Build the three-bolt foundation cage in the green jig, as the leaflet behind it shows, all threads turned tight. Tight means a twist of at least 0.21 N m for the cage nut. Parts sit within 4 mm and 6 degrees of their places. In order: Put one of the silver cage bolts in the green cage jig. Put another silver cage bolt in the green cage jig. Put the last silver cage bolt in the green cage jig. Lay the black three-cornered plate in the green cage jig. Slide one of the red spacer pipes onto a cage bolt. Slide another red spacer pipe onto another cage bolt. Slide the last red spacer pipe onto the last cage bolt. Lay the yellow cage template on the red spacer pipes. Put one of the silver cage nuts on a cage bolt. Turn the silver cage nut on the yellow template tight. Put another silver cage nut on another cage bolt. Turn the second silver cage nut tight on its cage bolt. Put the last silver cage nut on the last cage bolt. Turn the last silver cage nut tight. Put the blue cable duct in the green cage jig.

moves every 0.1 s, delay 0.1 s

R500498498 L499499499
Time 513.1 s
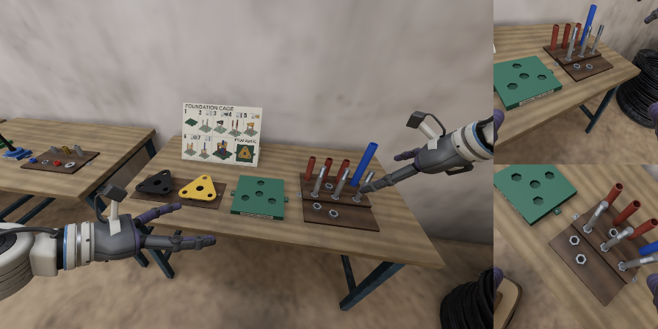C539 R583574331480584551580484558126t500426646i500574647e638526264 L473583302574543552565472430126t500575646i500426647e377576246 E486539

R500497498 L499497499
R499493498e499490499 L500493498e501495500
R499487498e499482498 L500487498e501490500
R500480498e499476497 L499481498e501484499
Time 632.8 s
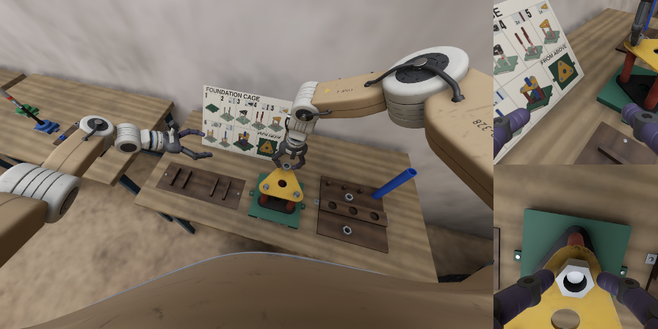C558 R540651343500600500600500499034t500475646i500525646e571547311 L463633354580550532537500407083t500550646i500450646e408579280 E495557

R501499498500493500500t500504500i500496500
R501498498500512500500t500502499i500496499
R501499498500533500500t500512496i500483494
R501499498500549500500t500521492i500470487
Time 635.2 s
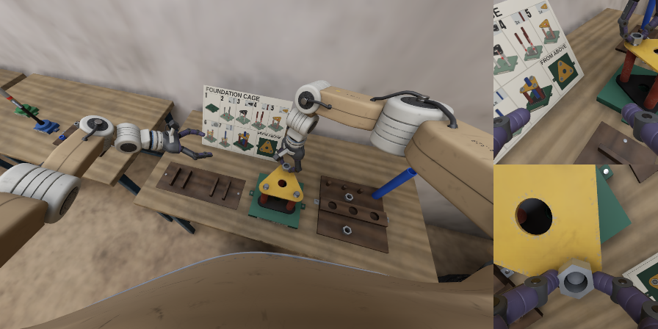C558 R540652343500600500460500592025t500479645i500521646e575563307 L463633354580550532537500407083t500550646i500450646e408579280 E495557

R501499498500559501500
R501499498500557500500t500514495i500478492
R500499498500544500500
R500499498500529500500
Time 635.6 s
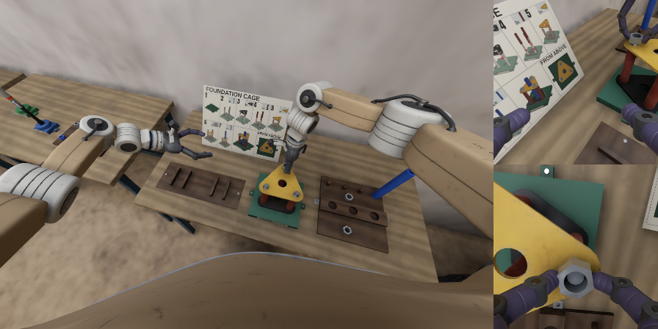C558 R540652343500600500534500594025t500479645i500521646e574565306 L463633354580550532537500407083t500550646i500450646e408579280 E495557

R501499498500514500500i500479492
R501499498500505500500
Ri500480492
hold
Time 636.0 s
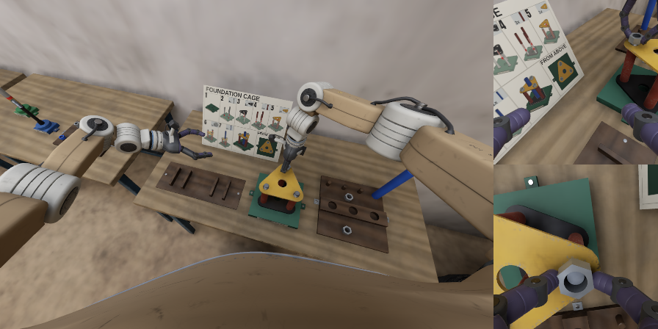C558 R540652343500600500546500589025t500479645i500521646e574565306 L463633354580550532537500407083t500550646i500450646e408579281 E495557

R501499498501498500500t500510497i500485495
R501498498501492500500t500503499i500495499
R501498498500483500500t500499500i500501500
R500498498500467500500t500497500i500503500
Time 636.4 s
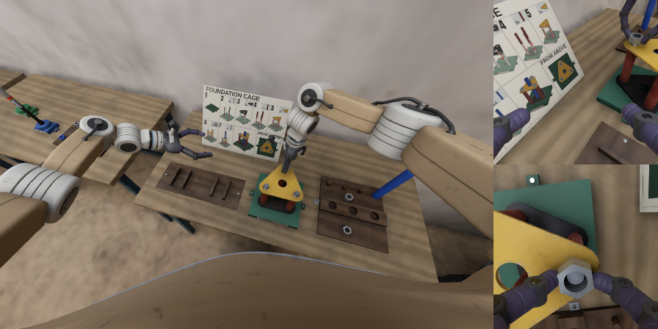C558 R540651343500600500535500594027t500478646i500521646e575565306 L463633354580550532537500407083t500550646i500450646e408579280 E495557

R499498498500453500500t500495500i500505500e497489503
R500498498500445500500t500496500
R501498498500444500500e496486505
R501498498500444500500t500499500
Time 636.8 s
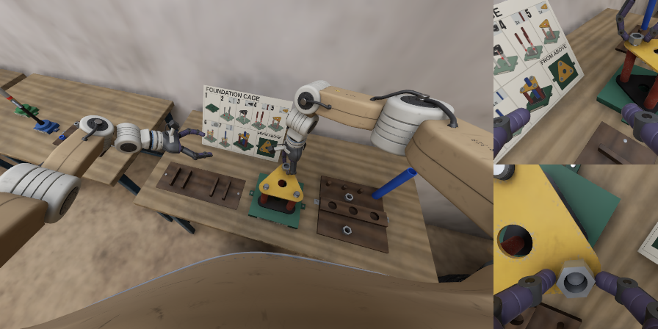C558 R540652343500600500465500594036t500473646i500526646e575561308 L463633354580550532537500407083t500550646i500450646e408579280 E495557

R501498498501443500500t500499500i500501500
R501498498500444500500i500501500
R501498498500444500500
R501498499500445500500
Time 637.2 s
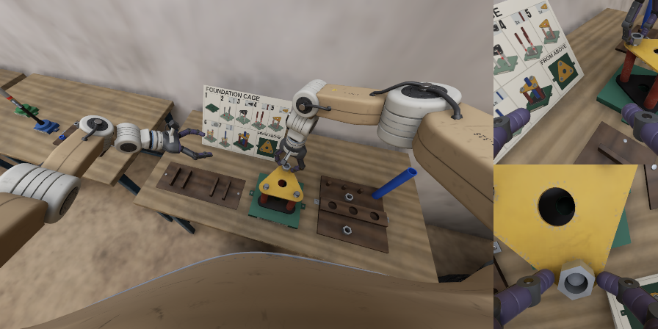C558 R540651343500600501408499539038t500472646i500527646e575557309 L463633354580550532537500407083t500550646i500450646e408579280 E495557

R501498498500444499500
R500498498501444499500
R500499498500445500500
R501498498500443500500
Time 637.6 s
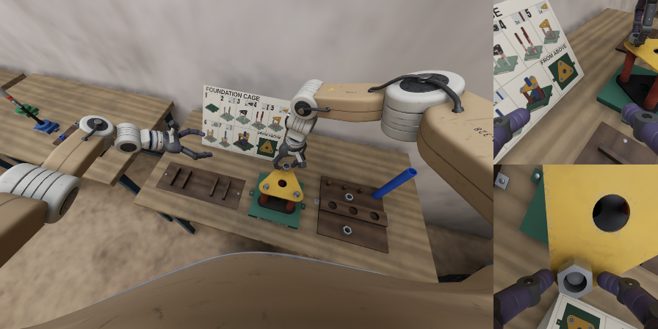C558 R540651343500600501408500461038t500472646i500527646e573553310 L463633354580550532537500407083t500550646i500450646e408579280 E495557

R501498498500444500500
R501498498500444500500
R501499498500445500500e490488502
R501499498501444500500e493491502
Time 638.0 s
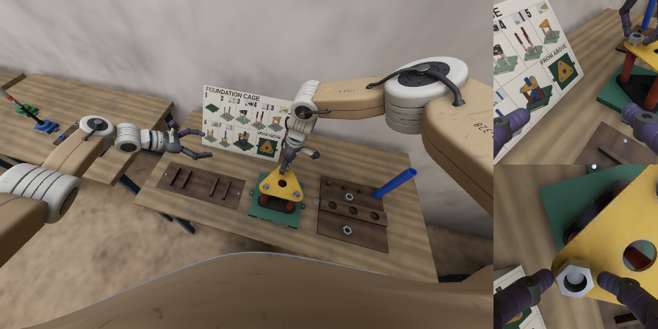C558 R540652343500600500464500407038t500472646i500527646e571548311 L463633354580550532537500407083t500550646i500450646e408579280 E495557

R501498498501444500500e496497501
R501498498500443499500e496502499
R501498499500444499500e495502499
R501499498500444500500e497502500
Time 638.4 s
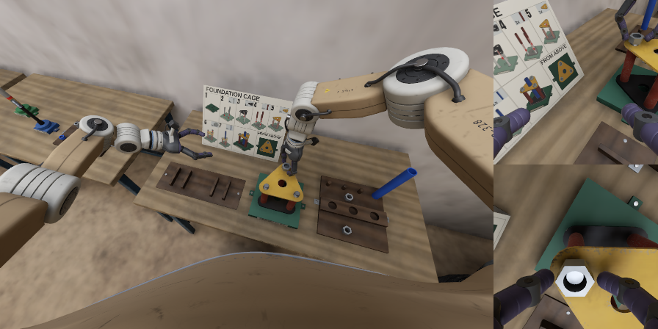C558 R540651343500600500543500410038t500472646i500527646e571547311 L463633354580550532537500407083t500550646i500450646e408579280 E495557

R501499498500445500500e497502500
R501498498501444500500e498502501
R500498499501443500500e497501500
R501499498500444500500e496501500
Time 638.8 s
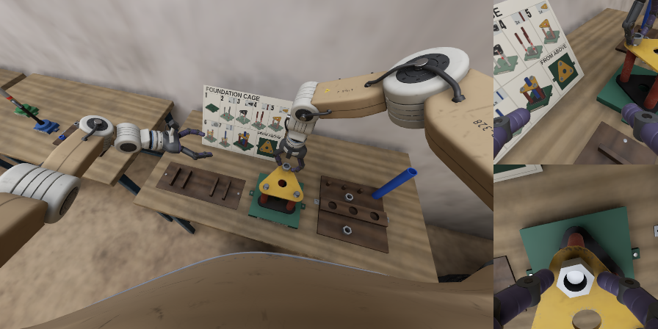C558 R540651343500600501595500468038t500472646i500527646e571547311 L463633354580550532537500407083t500550646i500450646e408579280 E495557

R501499498500446500500t500504500i500495500e497503500
R501498499500457500500
R501498499500473500500t500504500
R500498498500493500500t500504500i500496500
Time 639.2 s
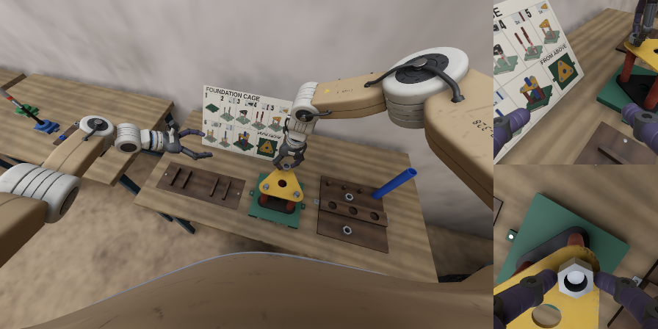C558 R540651343500600500596500528030t500476646i500523646e571546311 L463633354580550532537500407083t500550646i500450646e408579280 E495557

R501499498500512500500t500506498i500490497
R501499498500533500500t500515495i500477491
R501499498500548500500t500522491i500467484
R501499498500555500500t500520492i500470486
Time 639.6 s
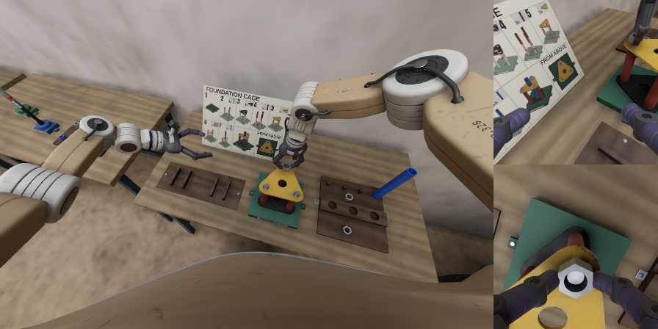C558 R540652343500600500599500489024t500479645i500520646e572549311 L463633354580550532537500407083t500550646i500450646e408579280 E495557

R501499498500556500500i500472487
R501499498500557500500t500517493i500474489
R501499498500556500500t500515494i500476490
R501499498500556500500t500514495i500478492
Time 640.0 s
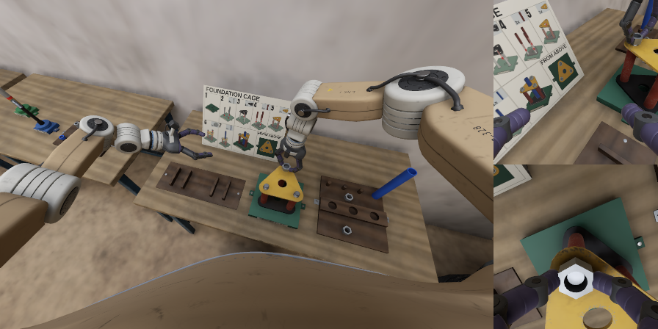C558 R540652343500600500562500422024t500479645i500520646e573554310 L463633354580550532537500407083t500550646i500450646e408579280 E495557

R501499498500557500500i500479492
R501499498500556500500t500513495
R501499498500557500500i500480493
R501499498500556500500t500512496
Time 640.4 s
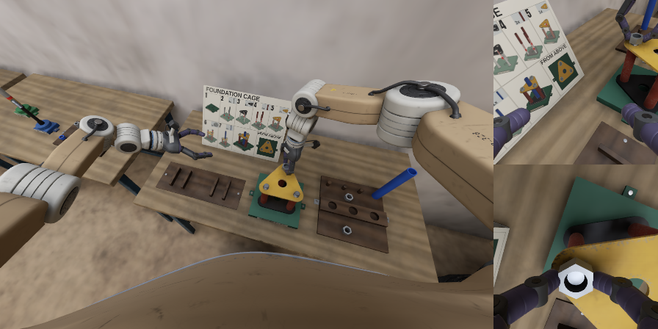C558 R540652343500600500486500401024t500479645i500520646e574558309 L463633354580550532537500407083t500550646i500450646e408579280 E495557

R501499498500556501500i500481493
R501499498500556501500
R501499498500557500500i500482493
R501499498500557500500
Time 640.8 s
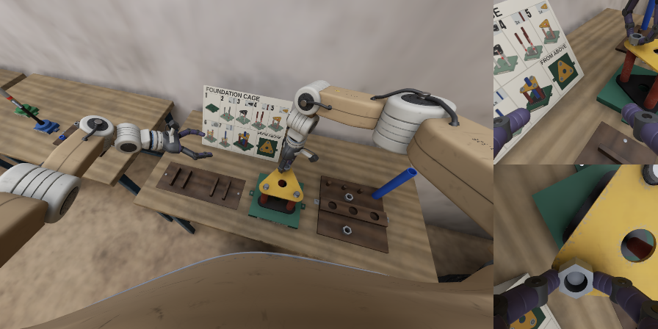C558 R540652343500600500419500441024t500479645i500520646e575562307 L463633354580550532537500407083t500550646i500450646e408579280 E495557

R501499497500557500500e497503499
R501499497500556500500e497499500
R501499498500556500500
R500499498500557501500e496500500
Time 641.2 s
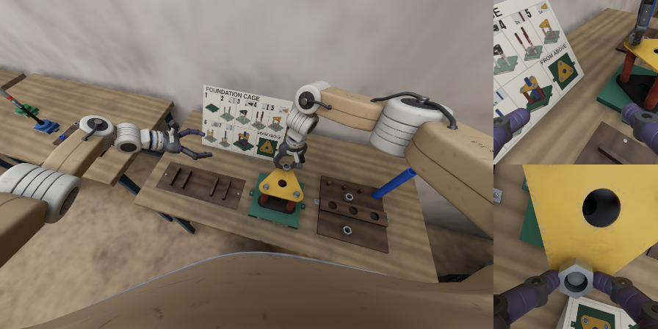C558 R540652343500600500402500518024t500479645i500520646e575563307 L464633354580550532537500407083t500550646i500450646e408579280 E495557

R501499498500556501500
R501499498500557501500e497499501
R500499498500556500500e495498501
R500499498500557500500
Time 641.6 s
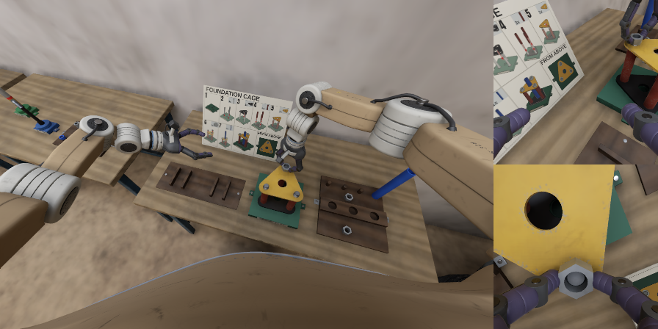C558 R540652343500600500436500577024t500479645i500520646e575564307 L463633354580550532537500407083t500550646i500450646e408579280 E495557

R500499498500557501500e497501500
R501499498500556501500
R501499498500555500500
R500499498500543500500
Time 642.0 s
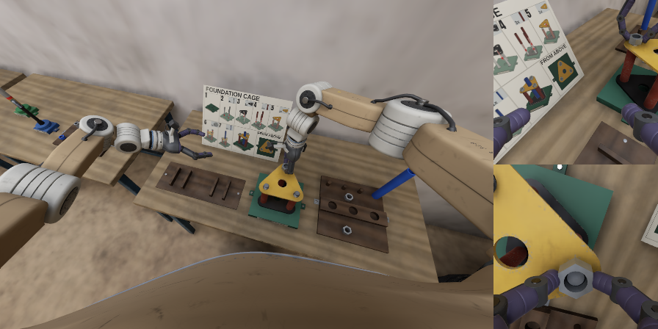C558 R540652343500600500521500598024t500479645i500520646e574565306 L463633354580550532537500407083t500550646i500450646e408579280 E495557

R500499498501528500500
R501499498501515500500
R501499498
hold
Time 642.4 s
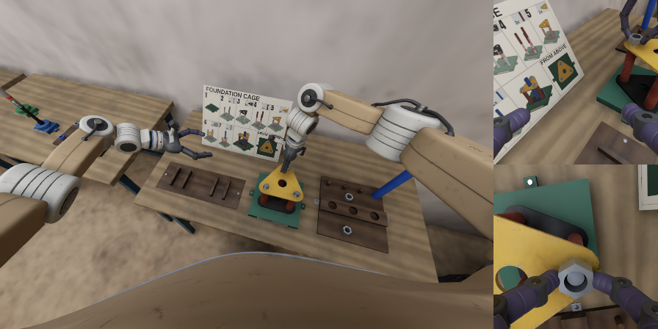C558 R540652343500600501546499589024t500479645i500520646e575566306 L463633354580550532537500407083t500550646i500450646e408579281 E495557

hold
R500499498500492500500t500506498i500491497
R500499498500482500500t500499500i500499500
R500499498500467500500t500498500i500502500
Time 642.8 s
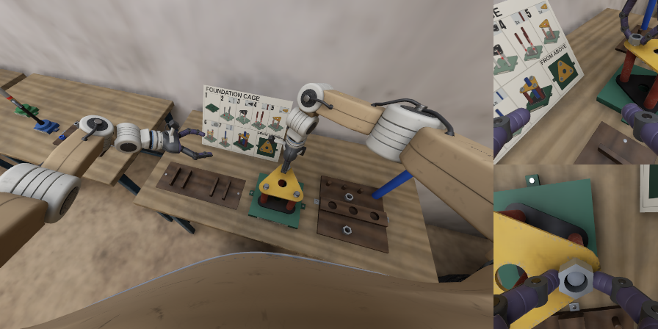C558 R540652343500600501535499594026t500479645i500521646e574566306 L463633354580550532537500407083t500550646i500450646e408579280 E495557

R501499498500454500500t500496500i500504500
R500498498500447500500t500496500i500504500e496489504
R501498498500446500500
R501498498500446500500
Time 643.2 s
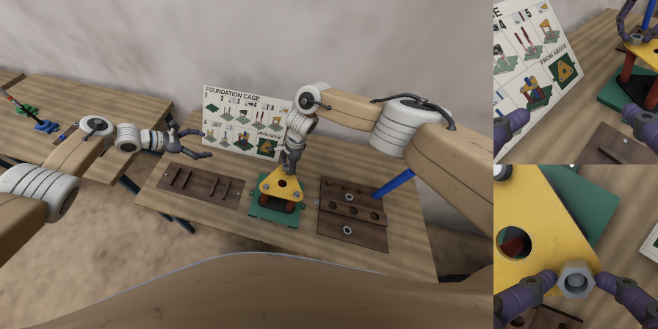C558 R540652343500600500466500594035t500474646i500526646e574562307 L463633354580550532537500407083t500550646i500450646e408579280 E495557

R501498498500445500500i500501500
R500498498500445500500t500499500i500501500
R501498498500446500500i500501500
R501498498500447500500i500501500
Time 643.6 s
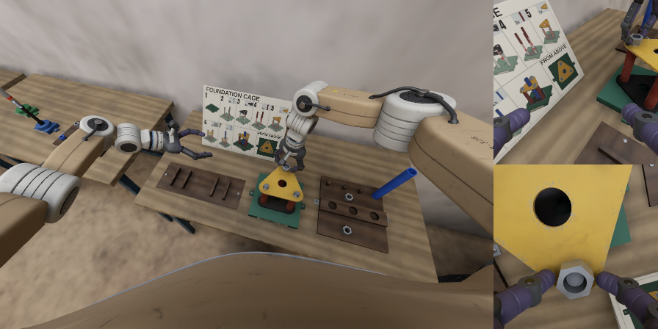C558 R540652343500600500414500551036t500473646i500526646e574560308 L463633354580550532537500407083t500550646i500450646e408579280 E495557

R501498498500446500500t500499500
R501498498500446500500e493489504
R501498498500445500500
R501498498500446500500
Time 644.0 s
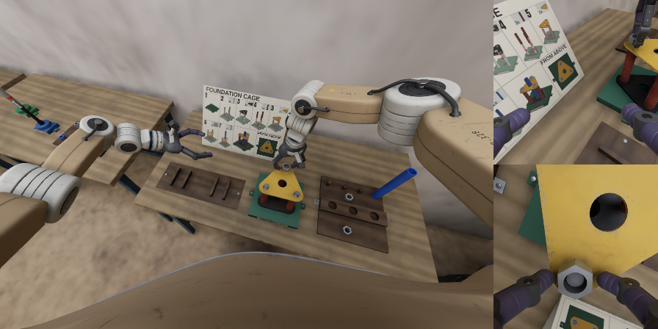C558 R540652343500600500403500476038t500472646i500527646e574556309 L463633354580550532537500407083t500550646i500450646e408579280 E495557

R501499498500446500500
R500499498501446500500
R500498498501446500500
R501498498500445500500e489487503
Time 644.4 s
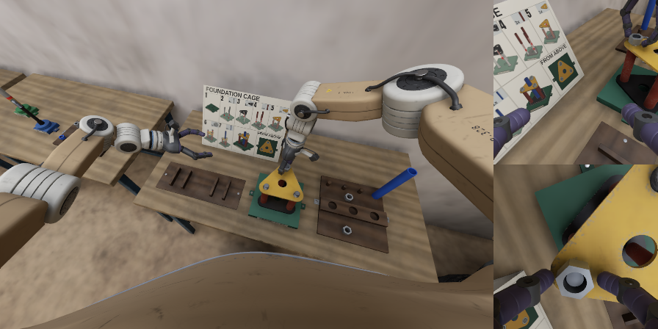C558 R540652342500600500456500410038t500472646i500527646e572551310 L463633354580550532537500407083t500550646i500450646e408579280 E495557

R501498499500445500500
R501498498500445500500e495496500
R501498498500445500500e497503500
R502499498500445500500e499505499
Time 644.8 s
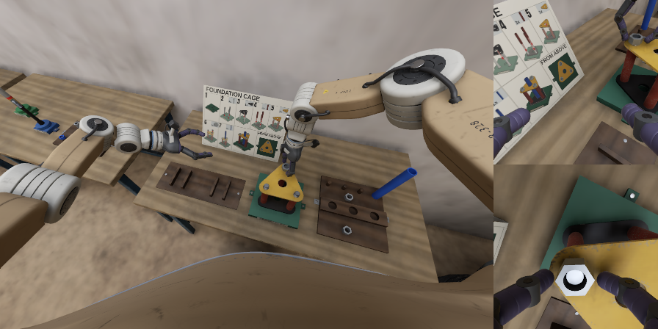C558 R540652342500600500532500405038t500472646i500527646e571548311 L464633354580550532537500407083t500550646i500450646e409579280 E495557

R501499499500446500500
R501499498500446500500e497502499
R500498498501445500500e498502500
R501499498501446500500e498501500
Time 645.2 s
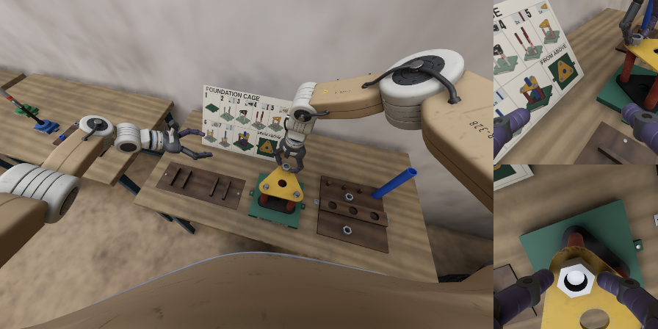C558 R540652342500600500585500447038t500472646i500527646e570548311 L463633354580550532537500407083t500550646i500450646e408579280 E495557

R501499499500448500500t500504500i500495500e496501499
R501498498500458500500
R501498498500473500500t500504500i500495500e498504500
R501498498500493500500t500504500i500496500
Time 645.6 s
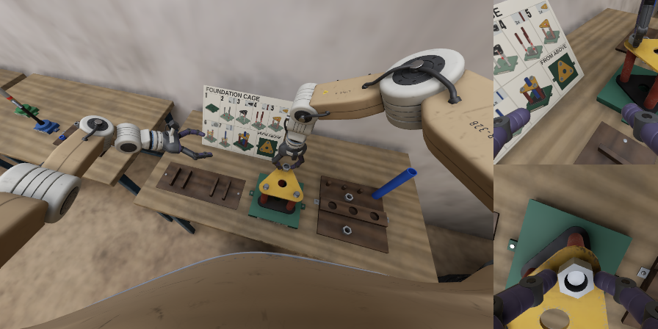C558 R540652343500600500599500513030t500476646i500523647e570548311 L464633354580550532537500407083t500550646i500450646e409579280 E495557

R501499498500512501500t500502500i500496499
R500499499500532501500t500510497i500483494
R500499498500546500500t500517493i500472488
R501499498500554500500t500519492i500471487
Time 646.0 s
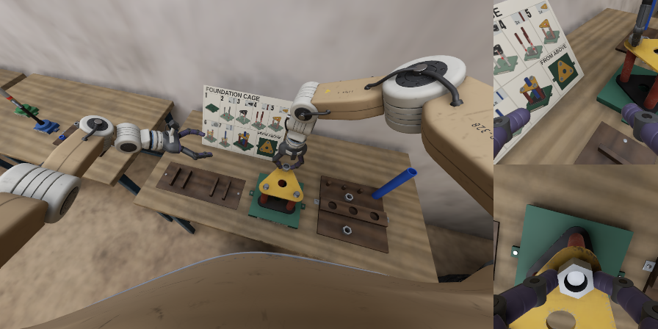C558 R540652343500600500599500484026t500479645i500521646e572549311 L463633354580550532537500407083t500550646i500450646e408579280 E495557

R501499498500554500500t500518493
R501498498500555500500t500517494i500473489
R500498498500554500500t500516494i500475489
R501499498500555500500i500476490
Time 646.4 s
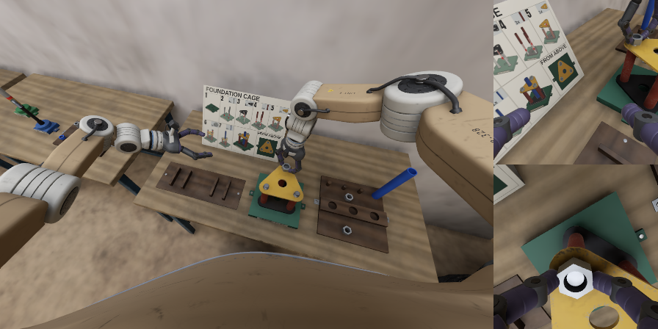C558 R540652343500600500552500414024t500479645i500520646e574555309 L463633354580550532537500407083t500550646i500450646e408579280 E495557

R501499498500555500500t500515495i500477491
R501498498500555500500i500478491
R501499498500554500500t500514495
R501499498500554500500i500479492
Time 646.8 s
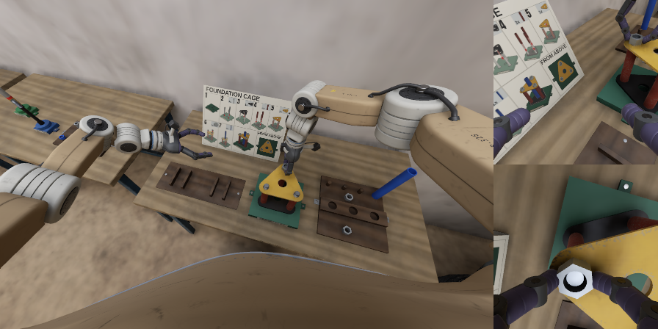C558 R540652343500600500476500403025t500479645i500520646e574559308 L463633354580550532537500407083t500550646i500450646e408579280 E495557

R501499498500554500500t500513495i500480492
R501499498500555500500i500480493
R501499498500555500500i500481493
R501499498500554501500
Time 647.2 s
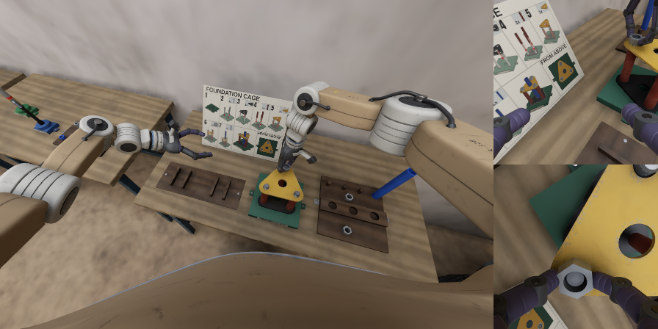C558 R540652343500600500420500440025t500479645i500520646e574562307 L463633354580550532537500407083t500550646i500450646e408579280 E495557

R501499497500554501500
R501499497500554500500e496502499
R501499497500554500500
R501499498500554500500e495499501
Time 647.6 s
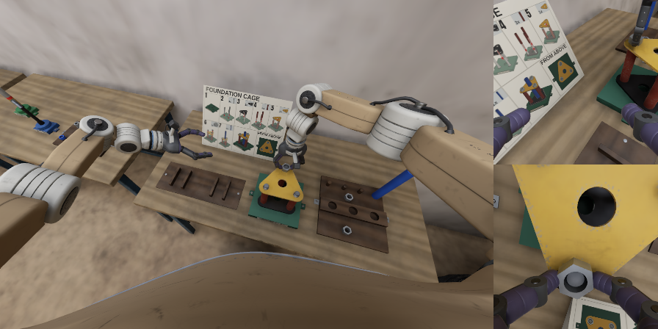C558 R540653343500600500403500523025t500479645i500520646e574565306 L463633354580550532537500407083t500550646i500450646e408579280 E495557

R501499498500554500500
R500499498500554500500
R500499497500556501500
R501499497500554501500
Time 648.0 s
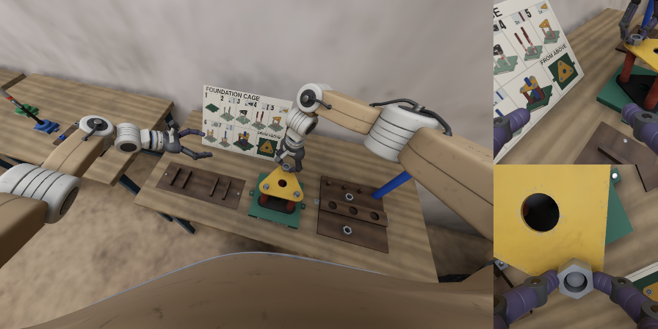C558 R540652343500600500447500585025t500479645i500520646e574567305 L463633354580550532537500407083t500550646i500450646e408579280 E495557

R501499498500554500500
R500499498500555500500
R500499497500552500500
R500499498500542500500
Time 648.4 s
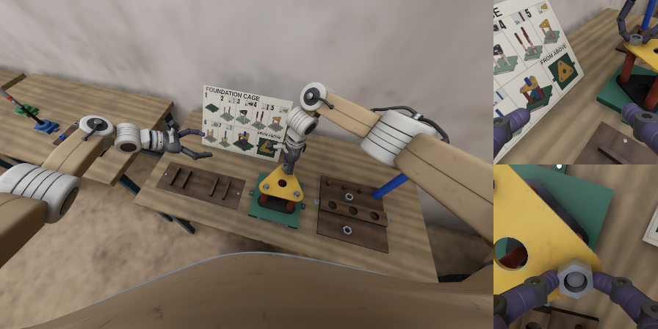C558 R540653343500600500520500598025t500479645i500520646e573570304 L463633354580550532537500407083t500550646i500450646e408579280 E495557

R500499498500529500500
R500499498500515500500
hold
hold
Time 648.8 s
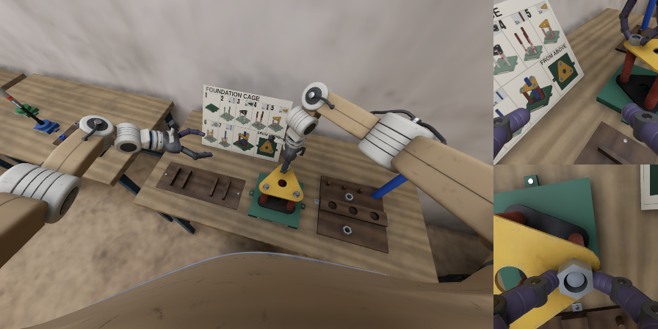C558 R540653343500600500546500589025t500479645i500520646e573570304 L463633354580550532537500407083t500550646i500450646e408579280 E495557

R500498498501492500500t500509497i500485495
R500498498501482500500t500503499i500495499
R500498498500466500500t500499500i500501500
R500498498500453500500t500497500i500503500
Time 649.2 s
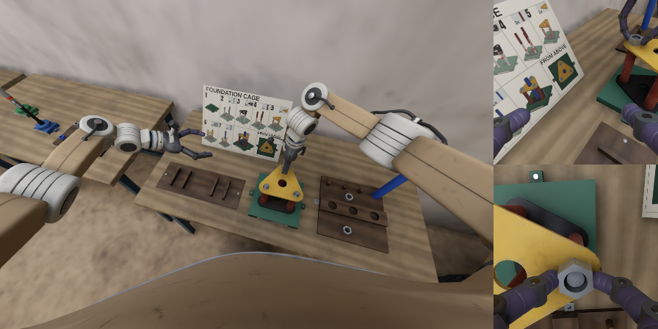C558 R540652343500600500523500597027t500478645i500521647e573570304 L463633354580550532537500407083t500550646i500450646e408579280 E495557

R500498498500445500500t500495500i500504500e500486506
R500498498500444500500e500482507
R501497498500444500500t500499500i500502500
R502498498500445500500
